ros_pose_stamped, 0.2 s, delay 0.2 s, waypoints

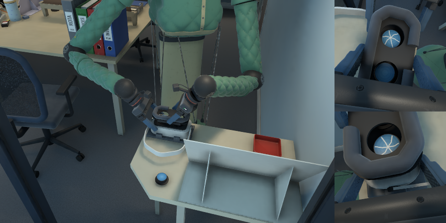R 559 -221 54, 26 65 -71, 93 -37 0, 96. L 586 -158 106, -22 -56 -80, -93 37 0, 83. Camera 1489 -295 855, -77 10 -63, 12 99 0
right_pose: {position: {x: 0.5592, y: -0.2212, z: 0.0536}, orientation: {x: -0.765, y: -0.522, z: -0.313, w: 0.212}}
right_gripper: {position: 0.0956}
left_pose: {position: {x: 0.5863, y: -0.1583, z: 0.1064}, orientation: {x: 0.531, y: -0.786, z: 0.178, w: 0.262}}
left_gripper: {position: 0.0832}

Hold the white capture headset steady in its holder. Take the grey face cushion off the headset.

right_pose: {position: {x: 0.5601, y: -0.2212, z: 0.0530}, orientation: {x: -0.768, y: -0.519, z: -0.311, w: 0.209}}
right_gripper: {position: 0.0856}
left_pose: {position: {x: 0.5976, y: -0.1314, z: 0.1145}, orientation: {x: 0.531, y: -0.786, z: 0.180, w: 0.262}}
left_gripper: {position: 0.0732}
